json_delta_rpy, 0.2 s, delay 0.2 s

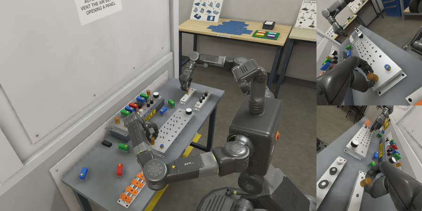R 547 -344 93, 1 -1 -100, 16 99 0, 16, tips 15 32 123, 24 64 125, 6 63 125, -10 41 58, -21 40 52. L 504 167 68, 0 0 -100, 11 99 0, 16, tips 14 -30 124, 24 -62 125, 6 -61 125, -10 -40 63, -21 -39 57. Base. Camera -56 893 970, 46 -66 -60, -84 -53 -6

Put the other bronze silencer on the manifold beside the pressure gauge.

{"right": {"position": {"x": -9.4, "y": 44.7, "z": 2.7}, "grip": 0.01, "thumb": {"thumb_x": 1.9, "thumb_y": 6.4, "thumb_z": -4.6}, "index": {"index_x": -1.1, "index_y": -3.2, "index_z": -2.6}, "middle": {"middle_x": 0.0, "middle_y": -3.1, "middle_z": -2.4}, "ring": {"ring_x": -0.9, "ring_y": 0.9, "ring_z": -0.9}}, "left": {"position": {"x": -0.5, "y": 0.2, "z": 0.1}, "rotation": {"roll": -0.1, "pitch": 0.1, "yaw": -6.0}, "grip": 0.02, "thumb": {"thumb_x": 1.0, "thumb_y": -6.9, "thumb_z": -2.9}, "index": {"index_x": -0.8, "index_y": 3.1, "index_z": -1.1}, "middle": {"middle_x": -0.4, "middle_y": 2.3, "middle_z": -1.1}, "ring": {"ring_x": 0.1, "ring_y": 0.1, "ring_z": -2.3}, "little": {"little_x": -0.5, "little_y": 0.7, "little_z": -1.4}}}
